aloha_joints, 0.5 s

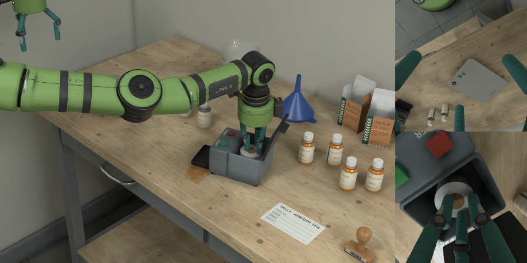R joints 71 38 -44 32 59 -87 56, 607 -462 81, 13 5 -99, 93 33 14, 22. L joints 104 37 -82 121 108 -98 87, 364 98 249, 0 0 -100, 0 100 0, 102. Torso joints 808. Camera -316 -1178 882, 59 59 -55, 71 -71 1
[1.809, 0.638, -1.430, 2.115, 1.883, -1.709, 1.512, 1.00, 1.244, 0.669, -0.775, 0.553, 1.021, -1.522, 0.983, 0.22, 0.808]

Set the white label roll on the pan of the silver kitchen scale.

[1.808, 0.638, -1.430, 2.113, 1.883, -1.709, 1.510, 1.00, 1.182, 0.704, -0.761, 0.696, 1.032, -1.548, 1.067, 0.22, 0.808]
